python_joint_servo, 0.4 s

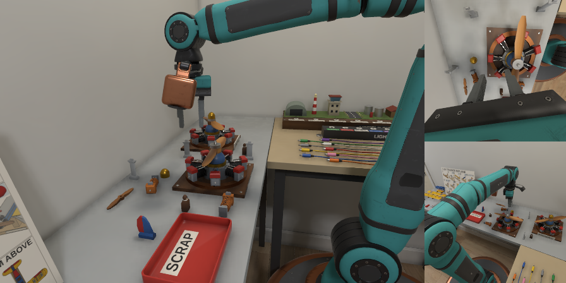R joints -51 -14 113 0 81 -107, 349 350 162, 0 0 -100, -38 -93 0, 41. Camera -307 548 341, 88 -34 -32, -37 -93 -3
arm.servo_j([-0.882, -0.239, 1.969, 0.002, 1.408, -1.873])
arm.gripper.move(0.041)

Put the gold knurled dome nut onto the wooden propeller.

arm.servo_j([-0.912, -0.077, 1.964, 0.002, 1.249, -2.190])
